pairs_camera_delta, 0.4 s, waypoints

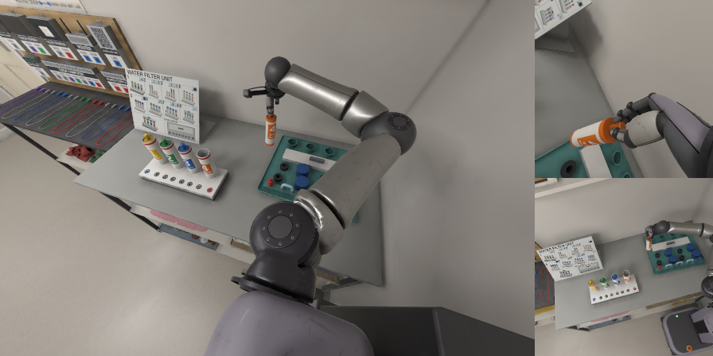R 12 -242 649, 0 58 82, -4 -82 58, 7, tips 13 28 104, 20 45 105, 6 50 106, -8 36 47. Base. Head -71 54. Camera 671, 0 -58 -82

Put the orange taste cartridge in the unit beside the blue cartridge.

position x=-105 y=+12 z=-54 rotation rx=-0.1 ry=-15.8 rz=-22.4 grip=-7 thumb thumb_x=+0 thumb_y=+10 thumb_z=-3 index index_x=+0 index_y=-2 index_z=-1 middle middle_x=-1 middle_y=-8 middle_z=-4 ring ring_x=+0 ring_y=-1 ring_z=+0 | head pan=+0.2 tilt=+0.0
